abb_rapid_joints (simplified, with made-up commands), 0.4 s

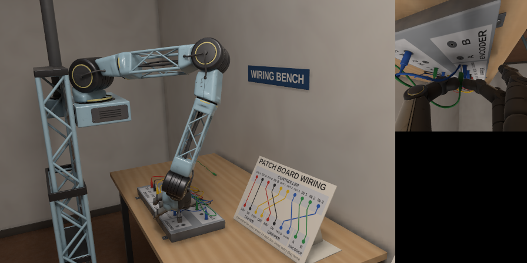R joints 42 80 -19 119 -102 -60 -118, 315 -182 97, 24 70 -68, -94 33 1, 4, tips 0 -15 159, 30 92 177, 0 12 160, -30 91 178. Torso joints 823. Base. Camera -148 -1488 765, 39 89 -24, 91 -41 -5
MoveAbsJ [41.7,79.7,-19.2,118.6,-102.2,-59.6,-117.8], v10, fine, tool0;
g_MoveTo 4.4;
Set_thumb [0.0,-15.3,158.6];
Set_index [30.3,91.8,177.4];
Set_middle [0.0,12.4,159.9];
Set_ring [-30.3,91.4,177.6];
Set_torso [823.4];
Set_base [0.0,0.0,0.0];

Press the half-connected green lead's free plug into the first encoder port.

MoveAbsJ [41.9,79.7,-19.1,118.6,-101.8,-59.4,-118.4], v10, fine, tool0;
g_MoveTo 0.0;
Set_thumb [0.0,-7.3,153.6];
Set_index [30.3,93.8,176.4];
Set_middle [0.0,0.4,152.8];
Set_ring [-30.3,93.4,176.6];
Set_base [0.2,0.0,0.0];
